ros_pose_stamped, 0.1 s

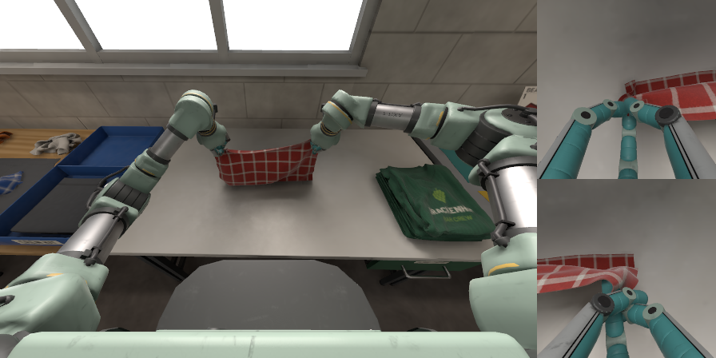R 639 -181 1036, 49 0 -87, -43 -87 -24, 30, tips 0 19 134, -29 1 127, 5 -21 131. L 638 181 1036, 49 0 -87, 39 -90 22, 0, tips 0 5 147, 1 -5 144, -13 -3 148. Base. Head 0 49. Camera 106 0 1466, 66 0 -75, 0 -100 0
right_pose: {position: {x: 0.6392, y: -0.1808, z: 1.0363}, orientation: {x: -0.935, y: 0.249, z: -0.243, w: 0.066}}
right_gripper: {position: 0.0302}
right_thumb: {thumb_x: 0.0000, thumb_y: 0.0188, thumb_z: 0.1344}
right_index: {index_x: -0.0286, index_y: 0.0014, index_z: 0.1270}
right_middle: {middle_x: 0.0049, middle_y: -0.0213, middle_z: 0.1310}
left_pose: {position: {x: 0.6383, y: 0.1812, z: 1.0364}, orientation: {x: 0.942, y: 0.222, z: 0.246, w: 0.057}}
left_gripper: {position: 0.0000}
left_thumb: {thumb_x: 0.0000, thumb_y: 0.0045, thumb_z: 0.1466}
left_index: {index_x: 0.0008, index_y: -0.0053, index_z: 0.1441}
left_middle: {middle_x: -0.0132, middle_y: -0.0035, middle_z: 0.1484}
base: {forward: 0.0000, left: 0.0000, turn_left: 0.000}
head: {pan: 0.000, tilt: 0.850}

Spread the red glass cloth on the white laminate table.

right_pose: {position: {x: 0.6073, y: -0.1811, z: 1.0089}, orientation: {x: -0.938, y: 0.249, z: -0.232, w: 0.063}}
right_gripper: {position: 0.0458}
right_thumb: {thumb_x: 0.0000, thumb_y: 0.0284, thumb_z: 0.1247}
right_index: {index_x: -0.0299, index_y: -0.0173, index_z: 0.1165}
right_middle: {middle_x: 0.0270, middle_y: -0.0154, middle_z: 0.1160}
left_pose: {position: {x: 0.6070, y: 0.1819, z: 1.0087}, orientation: {x: 0.950, y: 0.198, z: 0.235, w: 0.048}}
left_gripper: {position: 0.0503}
left_thumb: {thumb_x: 0.0000, thumb_y: -0.0283, thumb_z: 0.1204}
left_index: {index_x: -0.0298, index_y: 0.0174, index_z: 0.1082}
left_middle: {middle_x: 0.0311, middle_y: 0.0179, middle_z: 0.1063}
base: {forward: 0.0000, left: 0.0001, turn_left: 0.000}
